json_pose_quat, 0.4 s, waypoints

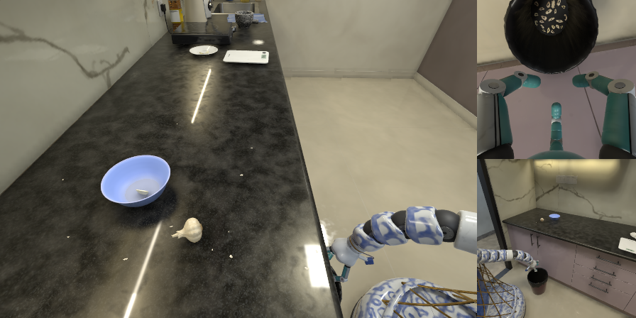R 458 180 433, 29 31 -91, -14 95 28, 55, tips 0 -35 136, 31 18 137, -31 18 137. Camera 382 658 1272, 55 -50 -66, -67 -74 0
{"arm": {"position": [0.458, 0.180, 0.433], "rotation": [0.156, -0.048, 0.975, 0.150], "gripper": 0.055, "thumb": [0.000, -0.035, 0.136], "index": [0.031, 0.018, 0.137], "middle": [-0.031, 0.018, 0.137]}}

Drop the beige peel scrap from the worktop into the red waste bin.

{"done": true}
